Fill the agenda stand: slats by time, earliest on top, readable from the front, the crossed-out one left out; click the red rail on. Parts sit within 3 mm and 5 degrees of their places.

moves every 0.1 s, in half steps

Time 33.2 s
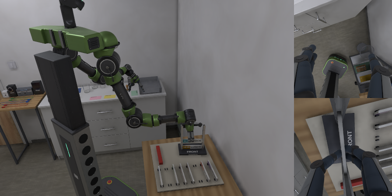C528 R561738537510599491495491401002t500491645i512510646m488510646e468674521 L460720712505600505595497470126t500575645i512426647m488426647e392654643

R498554500
R498530500
R498512500
hold
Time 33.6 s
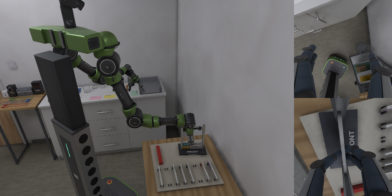C528 R561743537510599491495491401002t500491645i512510646m488510646e468674521 L460720712505600505595497470126t500575645i512426647m488426647e392654643

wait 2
Rt500507497i500493497m500493497
Rt500499500i500499500m500499500
Rt500498500i500501500m500502500
Rt500498500i500503500m500503500
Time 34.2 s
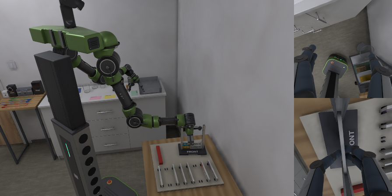C528 R561743537510599491495491401005t500489645i512511647m488511647e468674521 L460720712505600505595497470126t500575645i512426647m488426647e392654643

Rt500497500i500504500m500504500
Rt500497500i500504500m500504500
Rt500496500
hold
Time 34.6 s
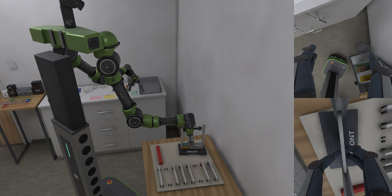C528 R561743537510599491495491401012t500485645i512515647m488515646e468674521 L460720712505600505595497470126t500575645i512426647m488426647e392654643

Rt500498500
hold
R498486498t500499500
R498464498
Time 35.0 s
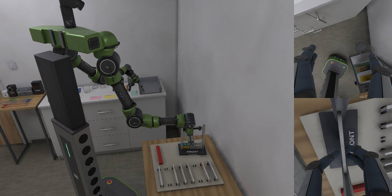C528 R561743537510599491495491401015t500483645i512516647m488516647e468674521 L460720712505600505595497470126t500575645i512426647m488426647e392654643

R500432496
R501400494500504498500
R511406473505518489500
R527444441513540473500
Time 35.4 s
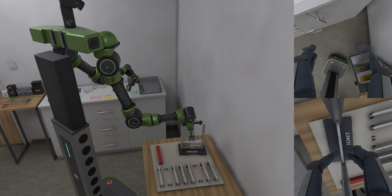C528 R562729536513599491490493401015t500483645i512516647m488516647e467674521 L460720712505600505595497470126t500575645i512426647m488426647e392654643

R540488408518560464500
R549518387523574460500
R552528377524582466500
R552534373523588474500
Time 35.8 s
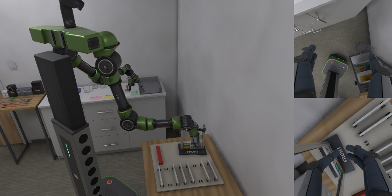C528 R570731519529596495453510412015t500483645i512516647m488516647e460676518 L460720712505600505595497470126t500575645i512426647m488426647e392654643

R554536373522592486500
R554538375516594500500
R554538379509594511500
R553538387501592524500
